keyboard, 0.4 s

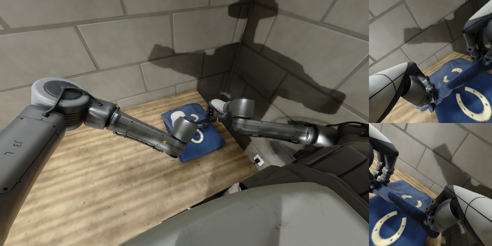R 135 565 492, -16 98 13, -45 -19 87, 1, tips 16 36 134, 26 53 135, 7 54 137, -11 52 131. L -15 565 426, 2 98 21, 33 19 -92, 1, tips 16 -36 135, 25 -52 135, 7 -55 137, -11 -52 131. Base. Head -24 52. Camera 728, 0 79 62, 100 0 0

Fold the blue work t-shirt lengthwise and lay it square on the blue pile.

R> d1 f2 s2 x1 L> d1 f3 s1 x1
